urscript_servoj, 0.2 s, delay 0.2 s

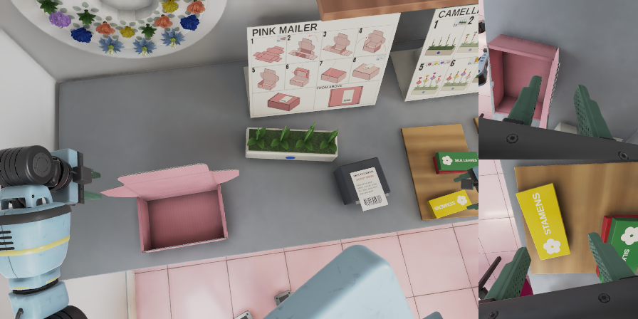R joints 117 113 -111 102 84 -74 -89, 236 -649 101, -1 -1 -100, 98 -17 -1, 70. L joints 104 21 -56 48 73 -105 -84, 651 237 252, -5 -17 -98, 96 -29 0, 41. Torso joints 440. Base. Camera 369 -1 1015, 24 -12 -96, -43 -90 0
servoj([2.0396, 1.9641, -1.9300, 1.7864, 1.4636, -1.2994, -1.5530]) # right
rq_move(92) # right
servoj([1.8184, 0.3693, -0.9756, 0.8304, 1.2733, -1.8409, -1.4682]) # left
rq_move(161) # left
set_torso([0.440])
set_base([0.000, 0.000, 0.0000])

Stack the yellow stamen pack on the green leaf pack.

servoj([2.0228, 2.0098, -1.9086, 1.8374, 1.4547, -1.3057, -1.5729]) # right
servoj([1.8176, 0.3704, -0.9758, 0.8335, 1.2732, -1.8419, -1.4668]) # left
set_base([0.000, 0.000, -0.0002])
